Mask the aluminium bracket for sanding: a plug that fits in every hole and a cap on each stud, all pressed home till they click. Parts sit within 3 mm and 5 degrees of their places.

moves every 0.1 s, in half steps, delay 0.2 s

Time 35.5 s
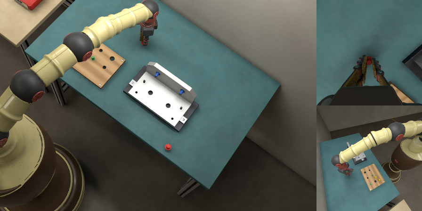C569 R526934493499600500515500401016e456827423

hold
hold
hold
R495494496
hold
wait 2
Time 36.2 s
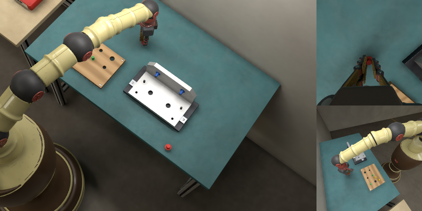C569 R526934493499600500515500401015e456827423

hold
hold
R499484498
R498470497
R499444498
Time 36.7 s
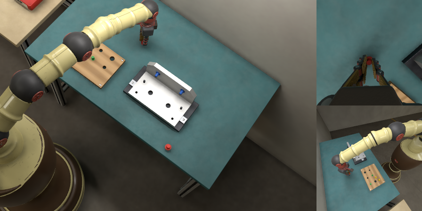C569 R526934493499600500515500401015e456826423

R497432490
R488434459500494500500
R472452417500486500500
R466460393500482500500
R465458384498480501500
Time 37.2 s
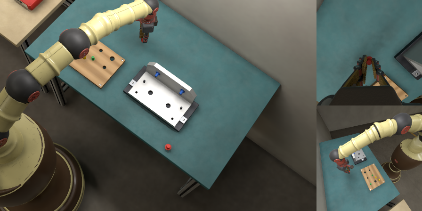C569 R524922488500600500517500402015e454816420

R466460374497478502500
R470468365498474501500
R477478356498468501500
R487488355498464501500
R504492359497458502500
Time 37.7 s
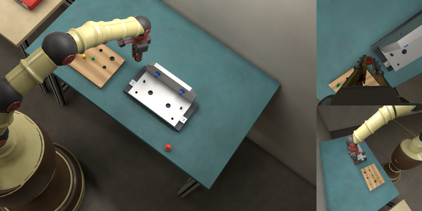C569 R516913457501600501537501407015e446790402

R526494378497456502500
R551496405497454502500
R569498439497456499500
R574496468497462499500
R563496489499472498500
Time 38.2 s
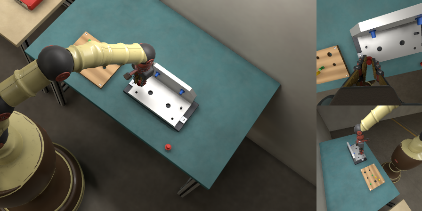C569 R522912427499600501568501427015e446781385

R544494500499482498500
R522496501
R505494501501496497500
Re513502506
hold
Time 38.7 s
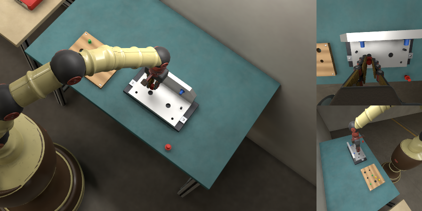C569 R534912425499600500580500440015e454787385

hold
hold
hold
hold
hold
hold
